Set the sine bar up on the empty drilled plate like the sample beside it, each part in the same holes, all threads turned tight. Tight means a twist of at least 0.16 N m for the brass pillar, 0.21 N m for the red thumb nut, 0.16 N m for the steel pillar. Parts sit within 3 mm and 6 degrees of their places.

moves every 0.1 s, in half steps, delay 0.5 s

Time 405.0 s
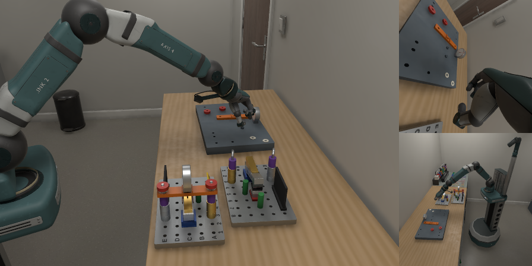C528 R538614485539590480552497585021t516521606i517572607m506544575e437525430

R495508580495478485500
R496510582496478484500
R496510584496480484500
R496512584496480484500
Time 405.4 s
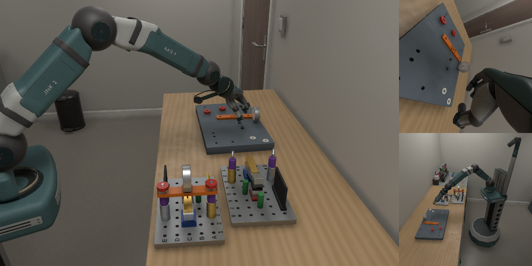C528 R538616502551584483536498593021t516521606i517572607m506544575e439530437

R495512587496480484500
R495514587498480484500
R497520591498482484500
R497528591498482484500
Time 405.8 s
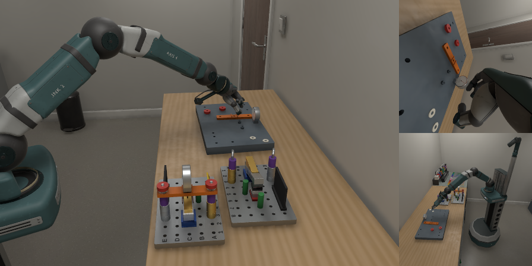C528 R538618519562578488520498598021t516521606i517572607m506544575e440537445

R496542578499486485500
R495554562500488489500
R498554535502494493500
R499546515
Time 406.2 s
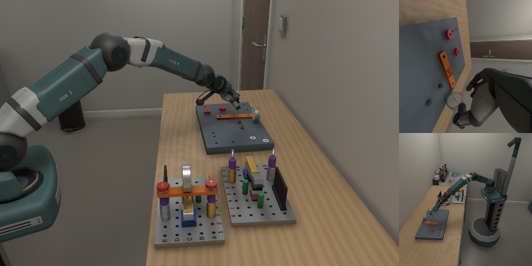C528 R538621537571570496506500600021t516521606i517572607m506544575e441547453

R497530503
R498516501
hold
R500502500
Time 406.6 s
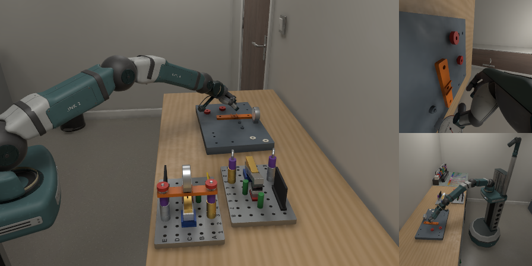C528 R538630552577564503496501600021t516521606i517572607m506544575e443564461

hold
hold
hold
hold
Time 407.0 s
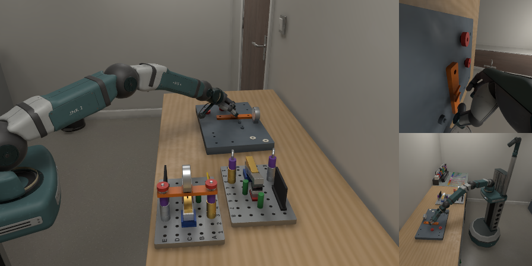C528 R538635553578563503496500600021t516521606i517572607m506544575e443569462

hold
R502498499
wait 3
R499514498
R497526499
R497530499
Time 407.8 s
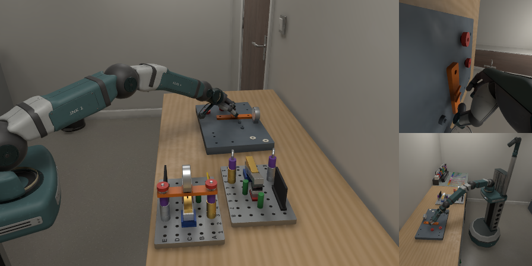C528 R538635553578563503496500600021t516521606i517572607m506544575e443570462

R500524500
R500512500
R500504500
hold
